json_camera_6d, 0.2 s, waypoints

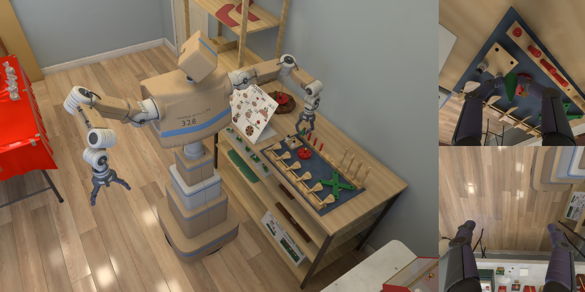R -442 201 1287, -2 69 72, 85 -36 37, 126, tips 0 -74 146, 0 74 147. L 505 -84 1901, -4 75 66, 97 19 -15, 20, tips 0 17 146, 0 -19 146. Base. Camera 1417, 2 -70 -72
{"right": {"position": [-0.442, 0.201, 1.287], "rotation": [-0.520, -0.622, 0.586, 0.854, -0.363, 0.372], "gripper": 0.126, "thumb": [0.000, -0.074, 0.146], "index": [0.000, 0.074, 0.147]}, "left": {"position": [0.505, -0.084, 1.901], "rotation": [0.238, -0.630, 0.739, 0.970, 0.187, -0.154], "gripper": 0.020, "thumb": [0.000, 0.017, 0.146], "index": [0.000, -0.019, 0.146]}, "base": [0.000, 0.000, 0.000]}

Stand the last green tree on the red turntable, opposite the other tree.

{"right": {"position": [-0.443, 0.204, 1.286], "rotation": [-0.520, -0.623, 0.584, 0.854, -0.364, 0.371], "gripper": 0.126, "thumb": [0.000, -0.074, 0.146], "index": [0.000, 0.074, 0.147]}, "left": {"position": [0.505, -0.082, 1.898], "rotation": [0.239, -0.631, 0.738, 0.970, 0.188, -0.153], "gripper": 0.005, "thumb": [0.000, 0.001, 0.139], "index": [0.000, 0.004, 0.137]}, "base": [-0.019, 0.009, 0.000]}
